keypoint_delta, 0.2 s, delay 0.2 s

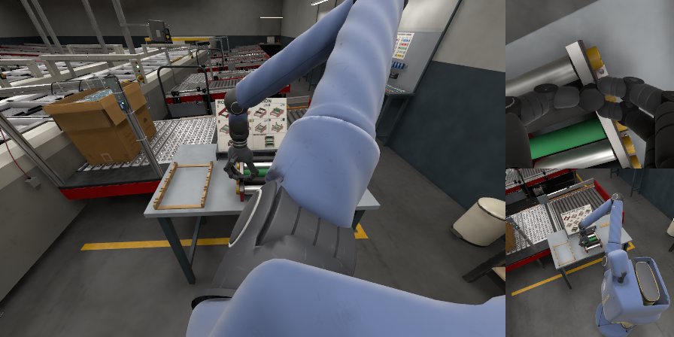R -52 554 657, 0 100 -1, -92 1 39, 18, tips 0 -22 158, 15 18 159, -15 19 159. Base. Head -74 37. Camera 652, 0 60 80, 100 0 0

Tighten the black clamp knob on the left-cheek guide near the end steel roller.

R497501499478499494523499505t500503499i500497499m500497499 B500500500 E500500
